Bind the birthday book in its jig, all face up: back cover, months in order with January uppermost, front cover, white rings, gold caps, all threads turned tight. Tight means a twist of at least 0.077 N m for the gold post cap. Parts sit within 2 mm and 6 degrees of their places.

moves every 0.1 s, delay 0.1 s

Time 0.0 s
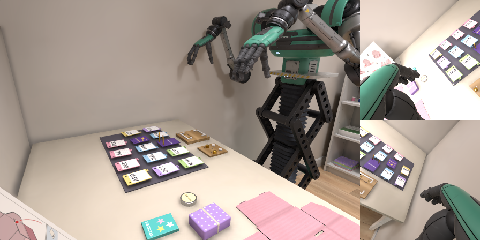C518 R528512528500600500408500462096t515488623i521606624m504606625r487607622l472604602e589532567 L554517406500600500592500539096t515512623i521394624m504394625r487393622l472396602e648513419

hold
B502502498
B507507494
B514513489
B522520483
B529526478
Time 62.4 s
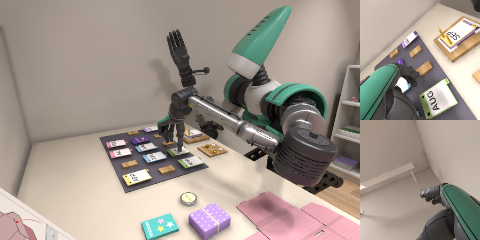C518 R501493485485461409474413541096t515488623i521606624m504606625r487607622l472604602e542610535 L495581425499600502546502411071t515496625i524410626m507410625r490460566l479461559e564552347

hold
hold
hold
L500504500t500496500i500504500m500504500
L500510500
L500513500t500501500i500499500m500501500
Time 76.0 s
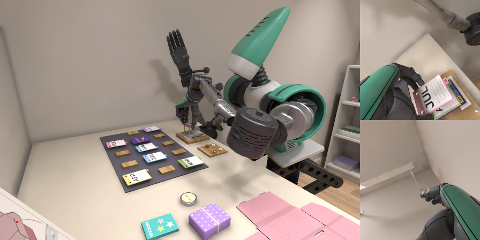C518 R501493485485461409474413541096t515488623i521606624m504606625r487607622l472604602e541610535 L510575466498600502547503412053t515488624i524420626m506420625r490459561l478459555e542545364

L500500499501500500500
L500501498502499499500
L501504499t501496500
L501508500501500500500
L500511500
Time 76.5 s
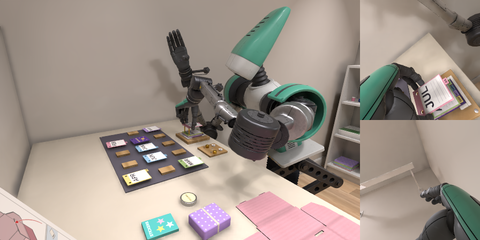C518 R501493485485461409474413541096t515488623i521606624m504606625r487607622l472604602e542610535 L510575466499600503548504412053t515488624i524420626m506420625r490459561l478459555e543546363

L500513500
L500514500
L500512500
L500507500
hold
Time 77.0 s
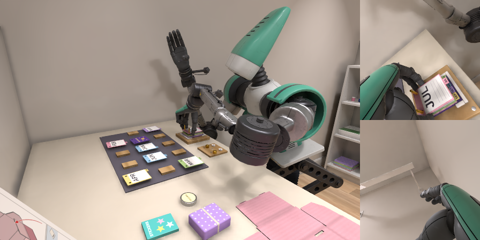C518 R501493485485461409474413541096t515488623i521606624m504606625r487607622l472604602e542610535 L510582466498600504548504412053t516488624i524420626m506420625r490459561l478459555e544549362

L501500500
hold
Lt500497500
Lt500499500i500501500m500501500
Lt500501500i500499500m500499500
Lt500501500i500498500m500498500
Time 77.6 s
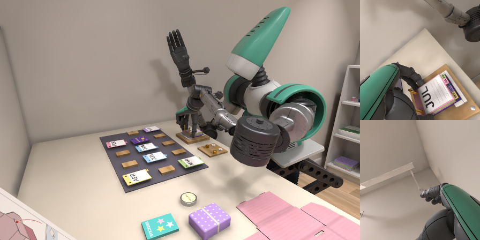C518 R501493485485461409474413541096t515488623i521606624m504606625r487607622l472604602e542610535 L510583466498600504548504412054t516488624i524419626m506420625r490459561l478459555e544549362

Lt500502500i500497500m500498500
Lt500503500i500497500m500497500
Lt500506500i500495500m500494500r500500502l500500501
Lt500506500i500494500m500493500r500501503l500501503
Ll501502503
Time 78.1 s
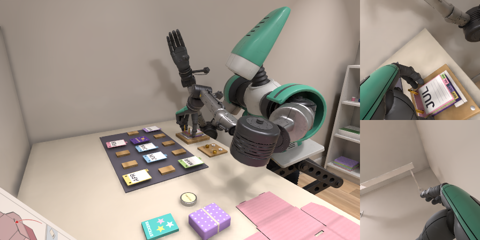C518 R501493485485461409474413541096t515488623i521606624m504606625r487607622l472604602e542610535 L510583466498600504548504412064t515493624i524414626m506414625r490459562l478460556e544549362

Lr500500502l501501503
L500499500r500500502
L500493500r500500502
L500484500
L499474498
L496469494e501485501
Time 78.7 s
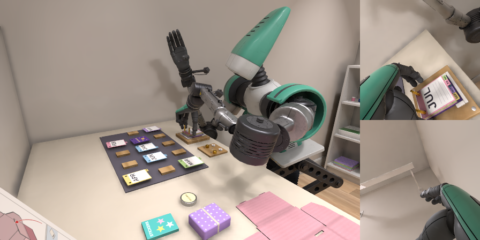C518 R501493485485461409474413541096t515488623i521606624m504606625r487607622l472604602e542610535 L510580466498600504548504412071t515496624i524411626m506410625r490460566l479461559e543548362

L488479483
L481493472
L475503463
L471504459499500500500
L471504458
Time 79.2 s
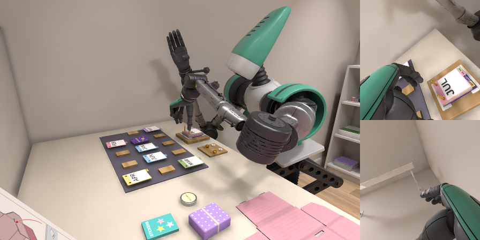C518 R501493485485461409474413541096t515488623i521606624m504606625r487607622l472604602e542610535 L502572455498600504548504412071t515496624i524411626m506410625r490460566l479461559e548547358

L471504458
L471504458e512503491
L471505457499500500500e509501494
L471505458
L471505458
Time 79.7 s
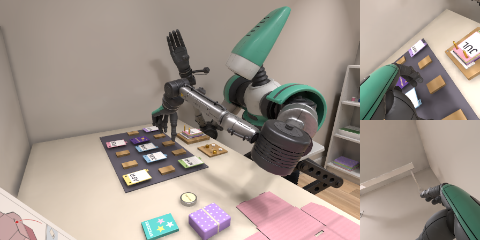C518 R501493485485461409474413541096t515488623i521606624m504606625r487607622l472604602e542610535 L487574433499600503548503412071t515496624i524411626m506410625r490460566l479461559e555549353

L473507461499500500500
L476510465
L484513478
L493514490
L499510498
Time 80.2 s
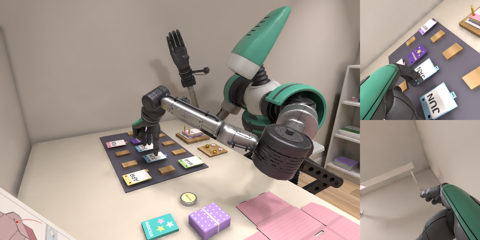C518 R501493485485461409474413541096t515488623i521606624m504606625r487607622l472604602e542610535 L474579415499600502547502412071t515496624i524411626m506410625r490460566l479461559e555552353

hold
hold
L500499500
L500500500t500496500i500502500m500503500
L500504500i499500500m500501500
L500510500t500494500i500501500m500502500r500500498l500500498
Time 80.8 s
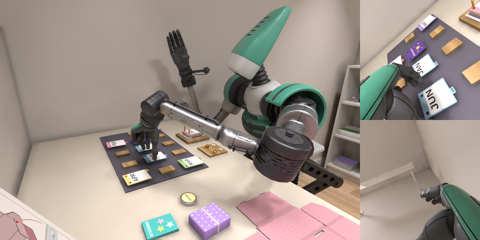C518 R501493485485461409474413541096t515488623i521606624m504606625r487607622l472604602e542610535 L474582414499600502548502412069t515496624i524411626m506411625r490460566l479461559e555553353

L499513499t499499500i500499500r500500501l500500501
L500512500t500495500i500502500m500503500r500500499l501500500
L500507500t500501500i500503500m500501500r500500501l500500501
Lm500501500
hold
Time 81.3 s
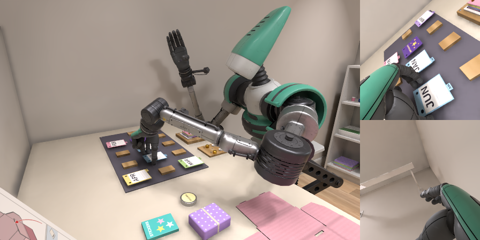C518 R501493485485461409474413541096t515488623i521606624m504606625r487607622l472604602e542610535 L474587414499600502548502412061t515490624i524413626m506414625r490460565l479461559e556555352

hold
Lt500494500i500504500m500505500
Lt500494500
Li500504500m500505500
Li500501500m500501500
Lt500496500i500501500m500501500r500500498l501500498
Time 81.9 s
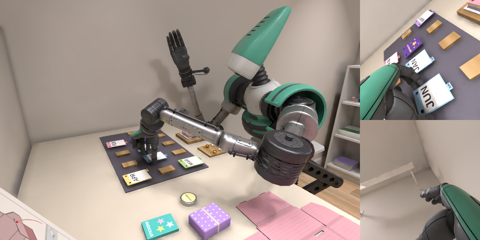C518 R501493485485461409474413541096t515488623i521606624m504606625r487607622l472604602e542610535 L474587414499600502548502412054t515488624i524418626m506418625r490460566l478461559e556555352

Lr500500497
L500496500t500495500i500502500m500503500r500500497l501500497e499495500
L501491500t500496500r500499498
L501486500i500503500m500503499r500499498l500499498
L501485500r500499498
L500488500
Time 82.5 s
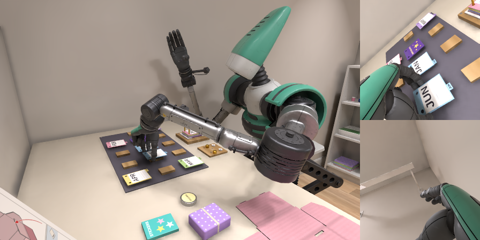C518 R501493485485461409474413541096t515488623i521606624m504606625r487607622l472604602e542610535 L474583414499600502548502412053t515487624i524419626m506419625r490459562l479460556e556553352

hold
L500498500
hold
hold
L505497507500500499500
L511495516
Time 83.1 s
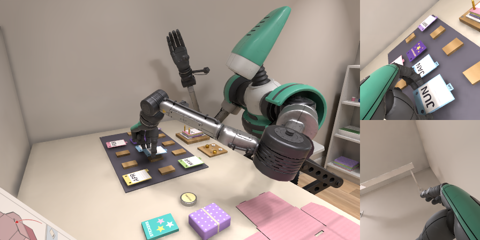C518 R501493485485461409474413541096t515488623i521606624m504606625r487607622l472604602e542610535 L474581414499600502548502412053t515487624i524419626m506419625r490459561l479460555e555552353

L519491528
L526488538500500499500
L531486544501500499500e497492502
L531486545501500499500e494491504
L532486544501500498500e491491506
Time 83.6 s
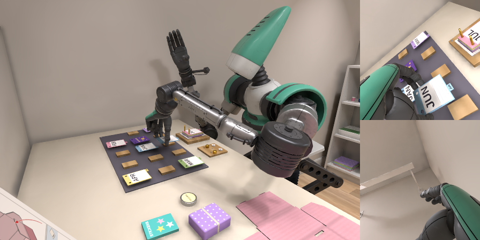C518 R501493485485461409474413541096t515488623i521606624m504606625r487607622l472604602e542610535 L486576431500600502548502412053t515487624i524419626m506419625r490459561l479460555e554550353

L532487545e488492509
L531490546501500499500e486492511
L532494546e484493513
L531499544e483494515
L528502541e483494516
